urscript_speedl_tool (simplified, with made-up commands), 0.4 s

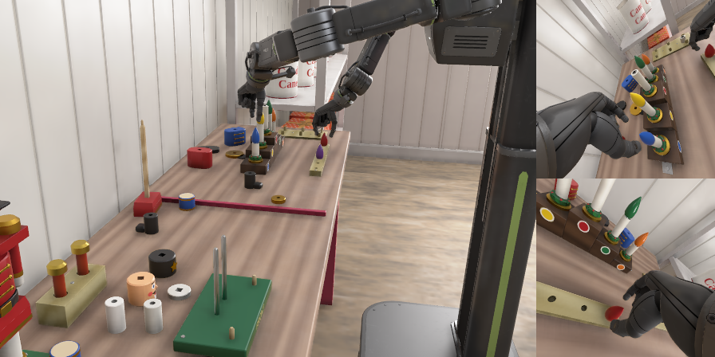R 188 447 1668, 0 100 0, -86 -1 52, 23, tips 12 15 104, 13 64 105, 5 37 62, -8 34 55, -18 33 50. L -31 343 1458, 0 100 0, 38 0 -93, 22, tips 13 -15 105, 13 -63 105, 5 -36 62, -8 -34 55, -18 -32 50. Base. Camera 507, 0 34 94, 100 -1 0

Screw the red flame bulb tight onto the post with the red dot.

right: speedl(in_tool([0.001, -0.006, 0.028, 0.03, 0.00, 0.00]), a=5)
right: rq_move(203)
right: set_thumb([0.000, 0.012, 0.000])
right: set_index([0.000, -0.010, 0.001])
right: set_middle([0.000, 0.000, 0.000])
right: set_ring([0.000, 0.000, 0.000])
right: set_little([0.000, 0.000, 0.000])
left: speedl(in_tool([0.000, 0.000, 0.000, 0.00, 0.00, 0.00]), a=5)
left: rq_move(185)
left: set_thumb([0.000, 0.000, 0.000])
left: set_index([0.000, 0.000, 0.000])
left: set_middle([0.000, 0.000, 0.000])
left: set_ring([0.000, 0.000, 0.000])
left: set_little([0.000, 0.000, 0.000])
set_base([0.000, 0.000, 0.000])
